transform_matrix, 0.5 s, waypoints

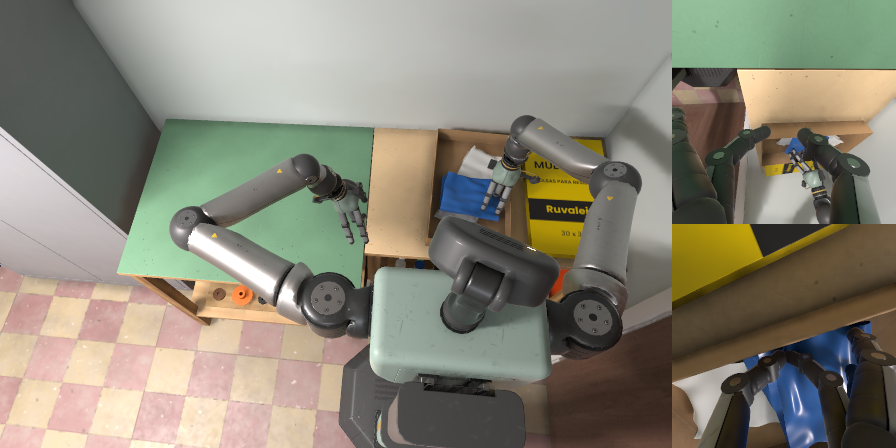R 614 -219 830, -6 2 -100, -95 31 6, 0, tips 0 -6 146, 23 77 145, 0 7 148, -23 81 144. L 450 203 972, 16 -42 -89, 98 0 18, 30, tips 0 25 145, 23 -102 129, 0 -23 147, -23 -102 129. Base. Camera -157 145 2150, 42 10 -90, 10 -99 -6
right matrix: -0.314 -0.948 -0.056 0.614 -0.950 0.313 0.024 -0.219 -0.005 0.061 -0.998 0.830; gripper: 0.000; thumb: 0.000 -0.006 0.146; index: 0.023 0.077 0.145; middle: 0.000 0.007 0.148; ring: -0.023 0.081 0.144
left matrix: 0.072 0.984 0.164 0.450 0.907 0.004 -0.420 0.203 -0.414 0.179 -0.892 0.972; gripper: 0.030; thumb: 0.000 0.025 0.145; index: 0.023 -0.102 0.129; middle: 0.000 -0.023 0.147; ring: -0.023 -0.102 0.129
base: 0.000 0.000 0.000

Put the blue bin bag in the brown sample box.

right matrix: -0.314 -0.940 -0.130 0.621 -0.949 0.311 0.041 -0.222 0.002 0.137 -0.991 0.839; thumb: 0.000 0.004 0.141; middle: 0.000 -0.007 0.141
left matrix: 0.072 0.984 0.163 0.450 0.907 0.004 -0.420 0.203 -0.414 0.178 -0.893 0.973; index: 0.023 -0.103 0.129
